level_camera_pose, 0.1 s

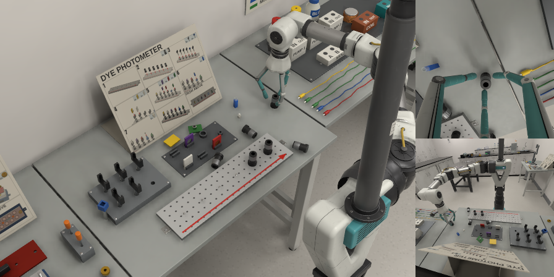R 240 1364 1418, 0 100 -1, 97 -1 -25, 46, tips 0 -29 199, 25 14 199, -26 14 199. Base. Camera 1406, 0 75 67, 100 0 0
R560841605500600499597499475046t500500500i500500500m500500500 B500500500

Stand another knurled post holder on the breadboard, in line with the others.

R561841604501600499597499475046
